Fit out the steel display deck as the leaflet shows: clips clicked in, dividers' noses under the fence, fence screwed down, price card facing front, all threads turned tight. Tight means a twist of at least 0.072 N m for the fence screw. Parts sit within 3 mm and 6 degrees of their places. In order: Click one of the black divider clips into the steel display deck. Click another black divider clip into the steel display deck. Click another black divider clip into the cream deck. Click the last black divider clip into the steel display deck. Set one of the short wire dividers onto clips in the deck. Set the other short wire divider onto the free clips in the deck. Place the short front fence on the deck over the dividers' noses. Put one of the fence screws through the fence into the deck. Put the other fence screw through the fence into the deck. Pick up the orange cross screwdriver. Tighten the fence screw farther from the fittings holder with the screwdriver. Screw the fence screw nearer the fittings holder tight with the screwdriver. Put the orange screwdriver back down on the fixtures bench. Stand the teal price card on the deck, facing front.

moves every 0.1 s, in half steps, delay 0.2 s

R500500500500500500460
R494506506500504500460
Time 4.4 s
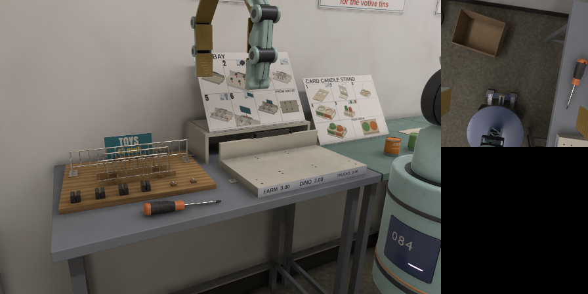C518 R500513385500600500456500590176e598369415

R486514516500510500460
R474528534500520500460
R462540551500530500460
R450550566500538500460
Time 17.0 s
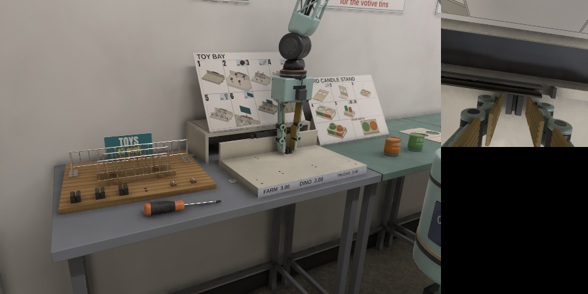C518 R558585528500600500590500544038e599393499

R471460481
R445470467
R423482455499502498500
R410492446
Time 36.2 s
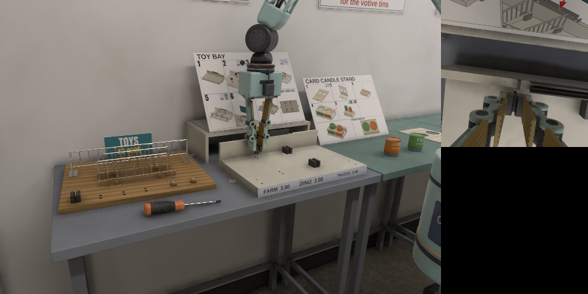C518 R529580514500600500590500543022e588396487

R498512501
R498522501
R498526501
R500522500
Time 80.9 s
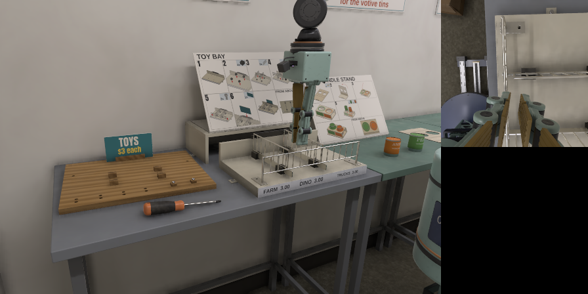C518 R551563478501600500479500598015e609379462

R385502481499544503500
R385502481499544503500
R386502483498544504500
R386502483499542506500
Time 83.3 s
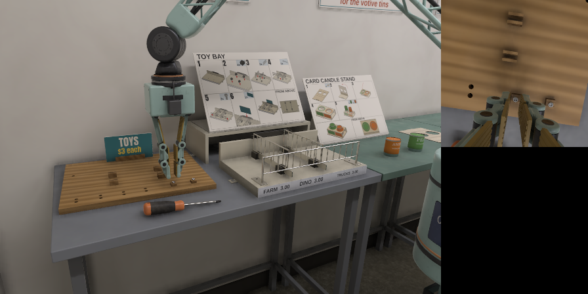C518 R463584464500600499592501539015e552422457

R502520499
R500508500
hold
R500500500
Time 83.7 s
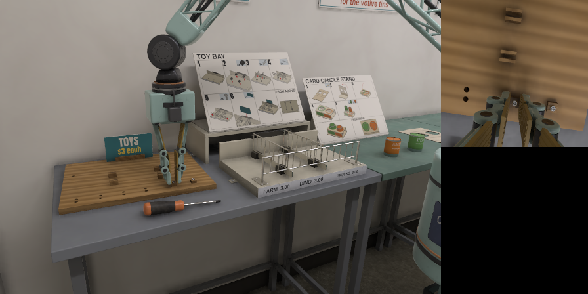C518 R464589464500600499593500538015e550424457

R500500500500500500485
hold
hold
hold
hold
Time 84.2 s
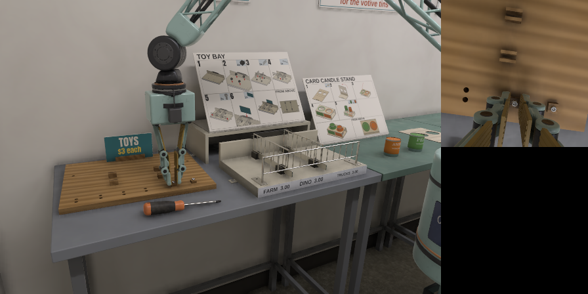C518 R464589464500600500593500538008e550424457

hold
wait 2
R500488500
R503476501
R514460500
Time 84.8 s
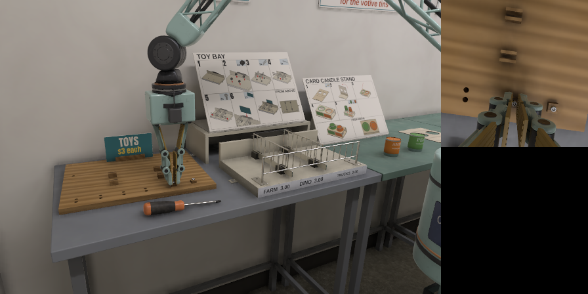C518 R464589464500600500593500538007e550424457

R532454501
R562458503502498499500
R587472505
R604488506499498498500
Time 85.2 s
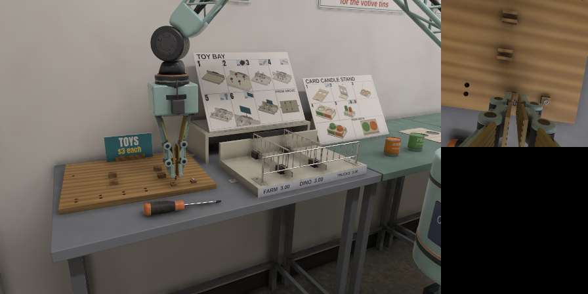C518 R467582464499600500593501538007e555418457

R611494506498496497500
R614498507499496496500
R614502507501496494500
R610506507
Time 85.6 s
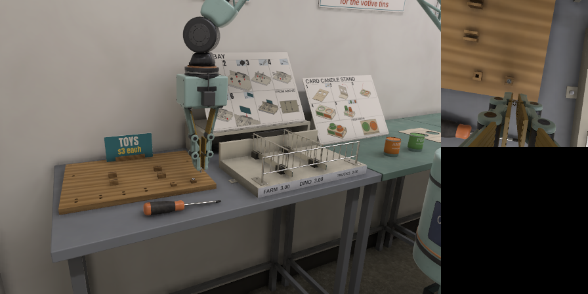C518 R490578465497600500592503540007e570403458

R604508506499496496500
R596510504
R586512504499496496500
R560512504
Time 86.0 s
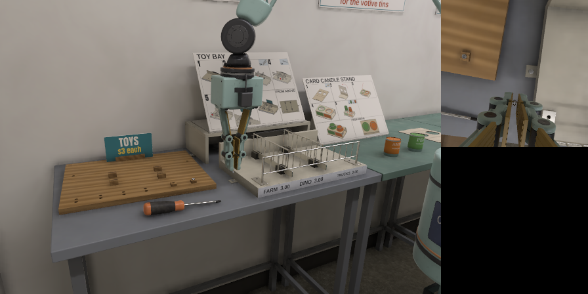C518 R512579467497600500590503543007e580396459

R540510503
R518504502
R506502501
R500500500501500497500
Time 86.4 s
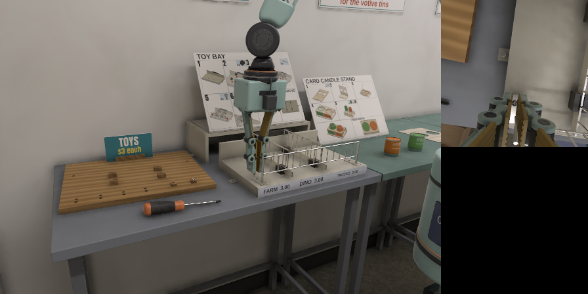C518 R524581467498600500590502544007e583394460

hold
hold
R500506500
R502512499
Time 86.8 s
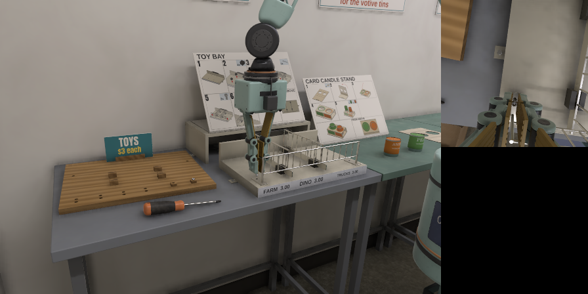C518 R524581467500600500590500544007e582394459

R500518500
R500518500
R500518500
R500514500
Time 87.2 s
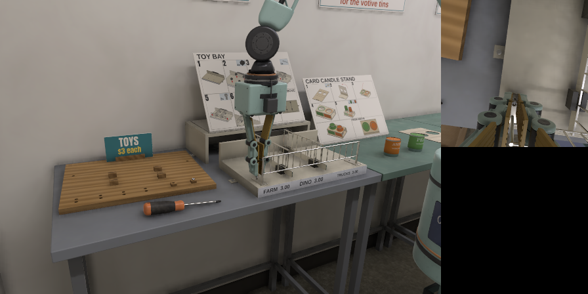C518 R524584467500600500590500544007e580395460

R500508500
hold
hold
R500504500500500500510
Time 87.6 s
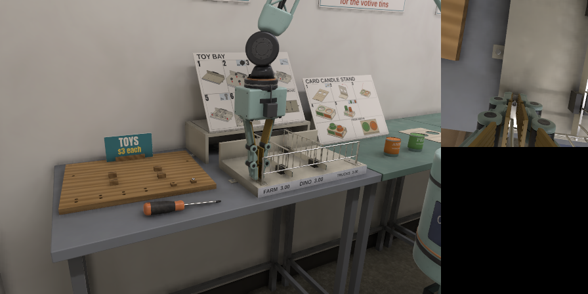C518 R524586467500600500590500544007e579397460

R500504500500500500507
hold
hold
hold
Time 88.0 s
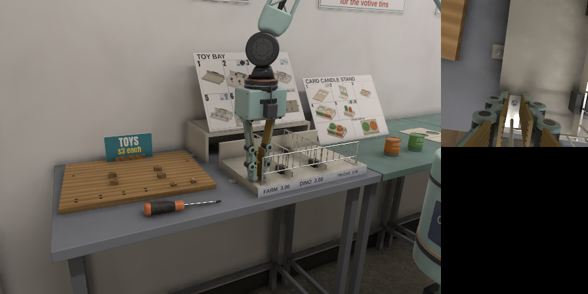C518 R524587467500600500590500544016e578397460

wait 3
R500490500
R496480501
R478470500
R456468502
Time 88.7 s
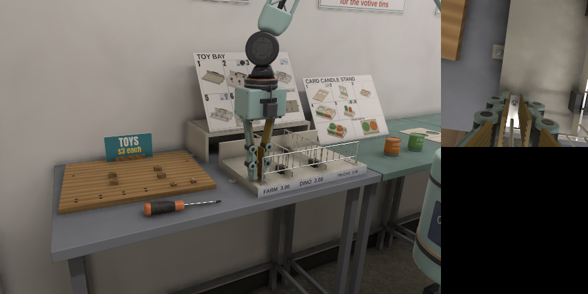C518 R524585467500600500590500544015e579397460

R433476503499502498500
R412488504500504500500
R401500505500504500500
R398506504500504500500
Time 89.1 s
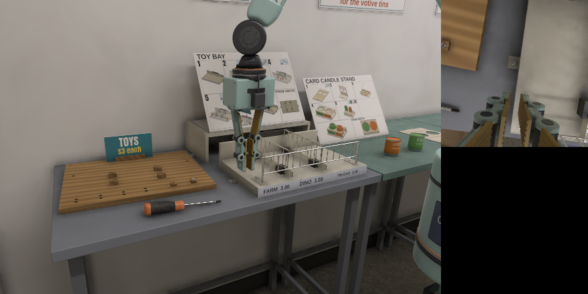C518 R511579468500600500591500542015e577398459

R399510506499504503500
R403514505501504504500
R412516504501504504500
R423518502501504504500
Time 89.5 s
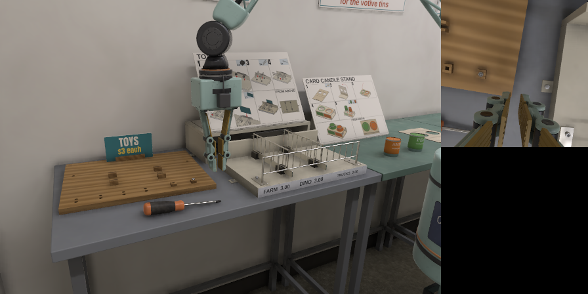C518 R493581469502600500592499540015e569405460

R443516501
R464510500
R483506499
R496504501
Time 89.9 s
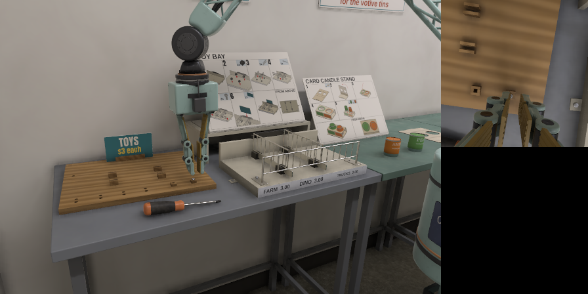C518 R478584469501600500592499538015e559414460

hold
hold
R500512500
R501524502500502500500
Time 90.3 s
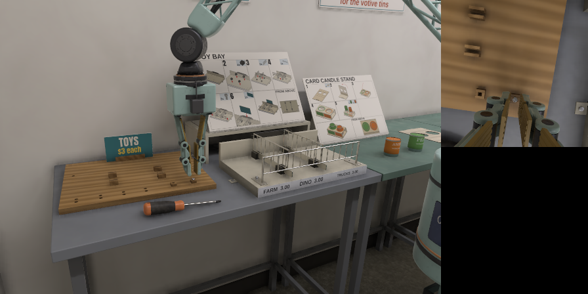C518 R478584470500600500592500538015e559414460

R501528502
R500518500
R500508500
R500502500
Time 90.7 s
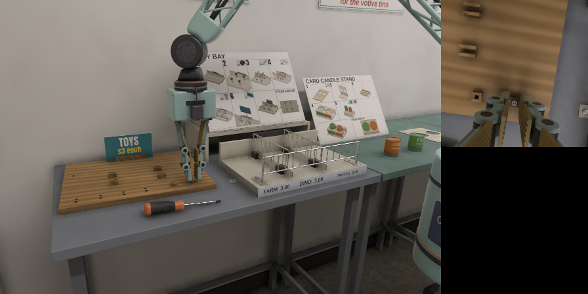C518 R478589470500600500593500537015e556417461

hold
hold
R500500500500500500485
R500500500
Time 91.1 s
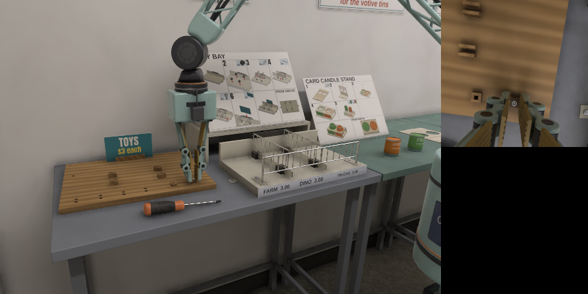C518 R478589470500600500593500537015e556417461

hold
hold
hold
hold
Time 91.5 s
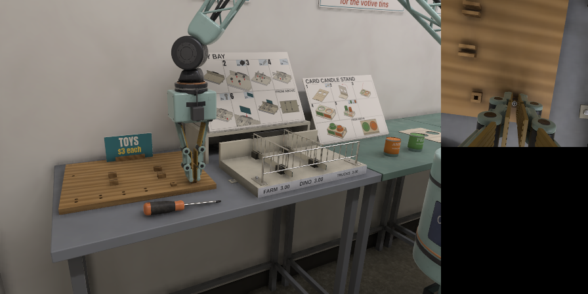C518 R478589470500600500593500537007e556417461

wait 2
R500484500
R500470500
R500458500
R500464500500500500500
R500478500
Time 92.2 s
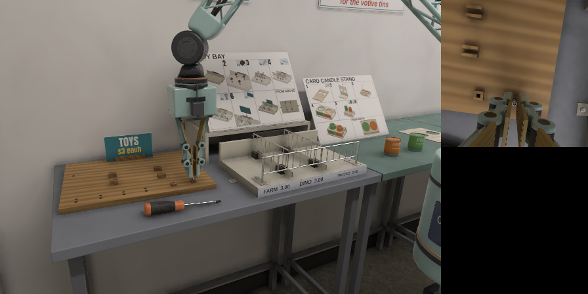C518 R478585470500600500593500537007e558415460

hold
hold
hold
hold
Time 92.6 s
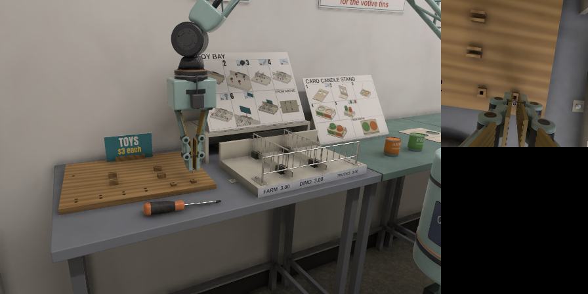C518 R478581470500600500593500537007e560413460

B493500500
B480500500
B465500500
B453500500
B446500500
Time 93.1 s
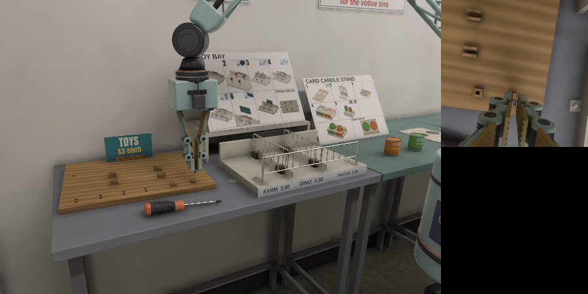C518 R480581471501600500593499537007e563413461

B442500500
B443500499
B448500499
B457501500
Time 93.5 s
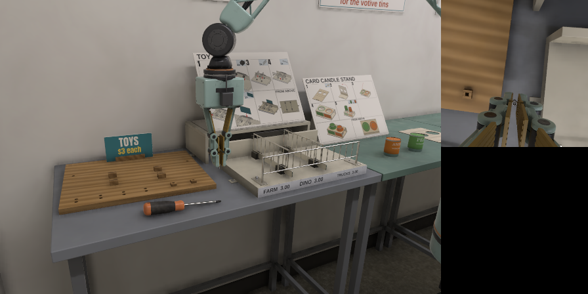C518 R500581481500600500593500537007e582413471

B469501500
B484500500
hold
hold
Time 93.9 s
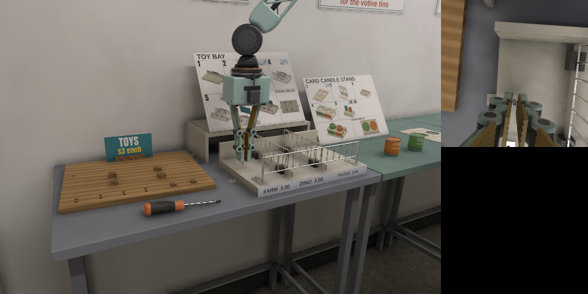C518 R518581489499600500593501537007e601412480

hold
hold
hold
R506486501
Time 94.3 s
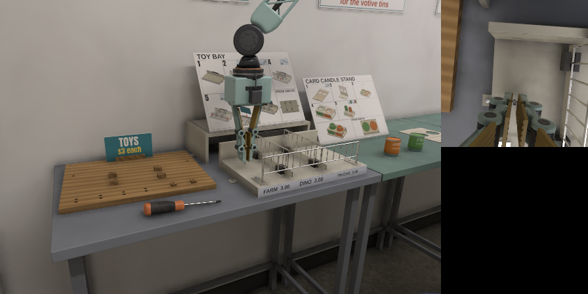C518 R517581489500600500593500537007e600413479

R514468503
R525440505
R536424508499498498500
R550420511
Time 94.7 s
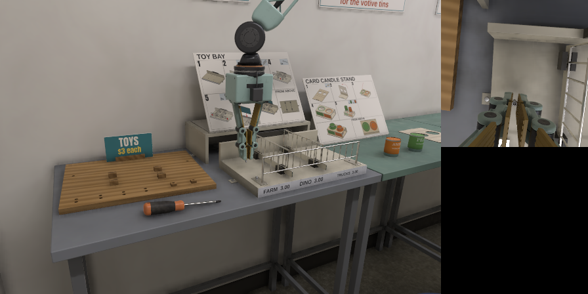C518 R519577490499600500593501537007e605408479

R564432514501498497500
R580458517501498497500
R594480520
R602496522499498496500
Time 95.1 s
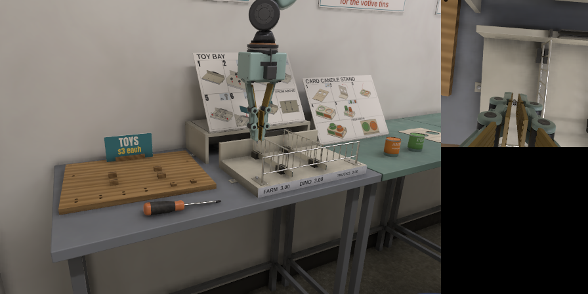C518 R530562492498600500592502539007e620396480

R607498521499498496500
R607500521
R610500522502498496500
R608500523
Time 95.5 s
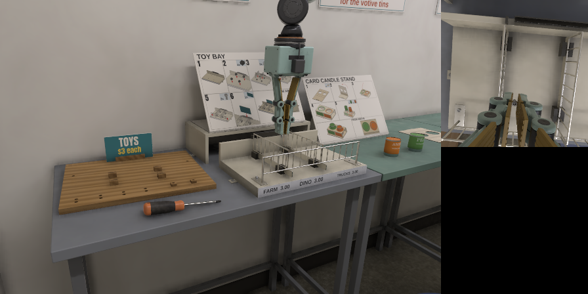C518 R552560496498600499592502540007e633387482

R608502523501498494500
R604506521499498496500
R599514519499498496500
R587530517
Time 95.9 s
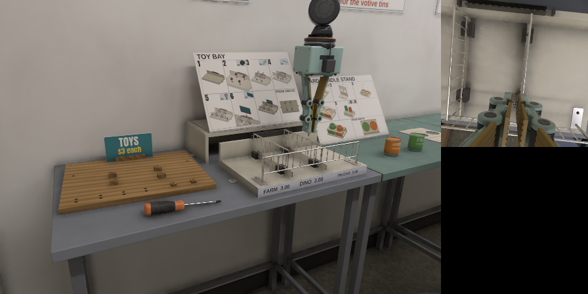C518 R571560500498600500591502541007e643382483

R575544516501498494500
R568556513
R565558512501498497500
R561558513502498499500
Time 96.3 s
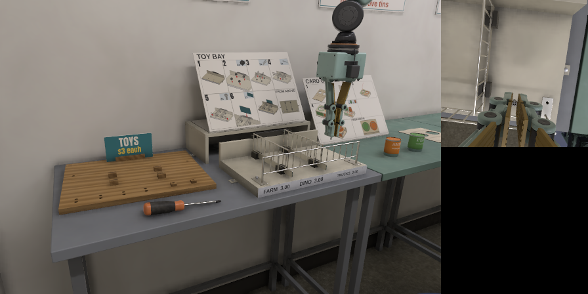C518 R590566504499600499591502542007e649380486

R558554512502498499500
R543542508
R529526505
R514510503
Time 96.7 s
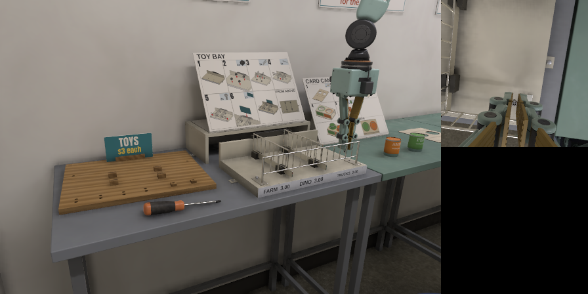C518 R604579507499600499590501543007e643384493

hold
hold
hold
R500508500
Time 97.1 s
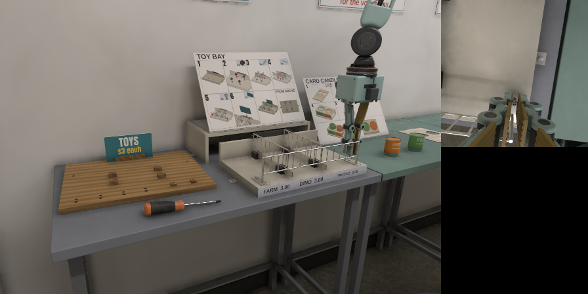C518 R607581507500600500590500543007e642385494

R501514497
R501518497
R502516499
R500518500
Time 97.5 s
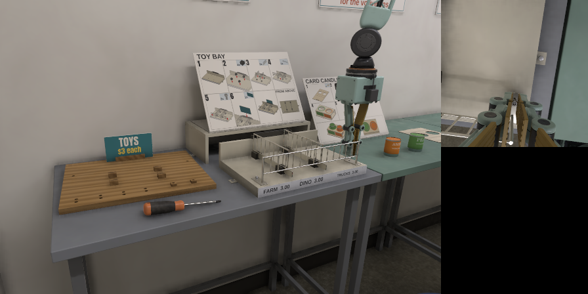C518 R607583507500600500590500543007e639386495

R500516500
R500510500
hold
hold
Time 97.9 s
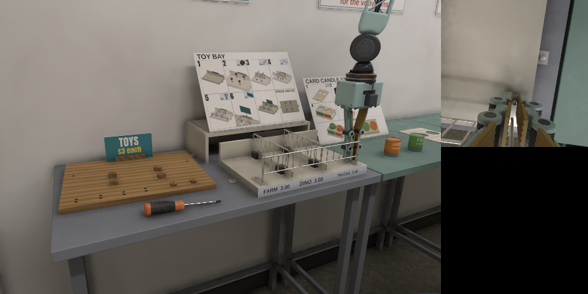C518 R607586507500600500590500543007e637388496

R500504500500500500510
R500504500500500500507
hold
hold
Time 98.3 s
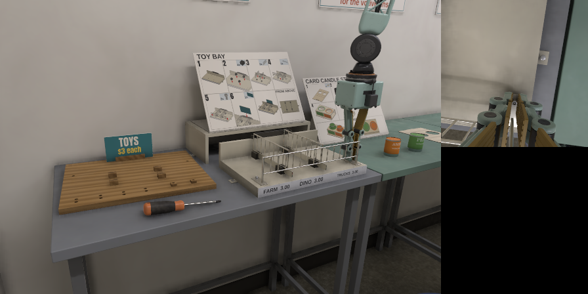C518 R607586507500600500590500543015e636388496

hold
hold
R500490500
R500474500
R499452498500498500500
